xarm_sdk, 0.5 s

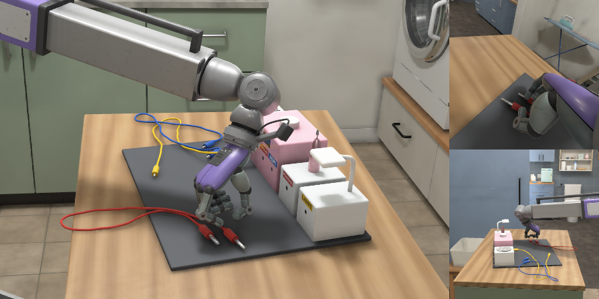R 667 -440 34, 20 -21 -96, -90 -43 -9, 5, tips 17 30 104, 18 65 105, 6 36 87, -8 31 78, -18 32 71. Base. Camera 541 -1441 675, 10 89 -44, 99 -9 4
arm.set_servo_cartesian([667.2, -439.8, 34.3, -174.8, -15.9, -65.8])
arm.set_gripper_position(50)
arm.move_thumb(17.5, 30.2, 104.1)
arm.move_index(17.8, 65.4, 105.1)
arm.move_middle(6.3, 35.9, 86.6)
arm.move_ring(-8.2, 31.4, 78.1)
arm.move_little(-18.4, 32.3, 70.5)
base.move(0.0, 0.0, 0.0)

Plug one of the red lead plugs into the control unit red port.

arm.set_servo_cartesian([668.6, -438.1, 16.8, -176.7, -16.1, -65.7])
arm.move_thumb(17.5, 29.6, 103.7)
arm.move_index(17.7, 65.1, 105.0)
arm.move_middle(6.1, 35.3, 86.5)
arm.move_ring(-8.2, 31.4, 77.8)
arm.move_little(-18.1, 32.3, 70.3)
base.move(0.1, -0.1, 0.0)
